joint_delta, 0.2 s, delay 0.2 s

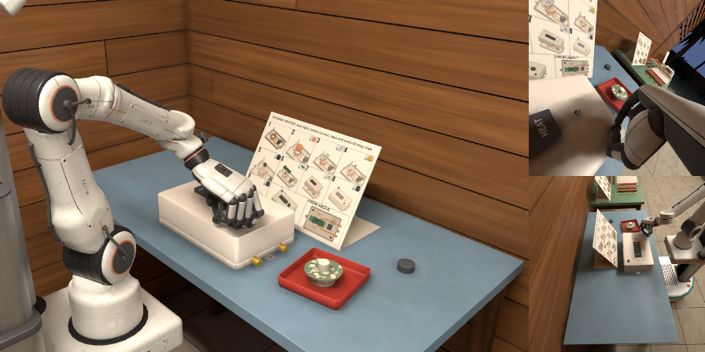R joints -20 -21 140 -67 76 86, 413 -27 104, 3 -6 -100, 42 -90 6, 4, tips 25 48 154, 26 83 156, 9 64 89, -14 60 80, -31 59 72. Torso joints 441. Base. Camera -384 -929 787, 64 65 -41, 72 -70 2

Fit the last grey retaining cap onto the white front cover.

R499503503499495507496t501510495i501489494m500499500r500500500l501500500
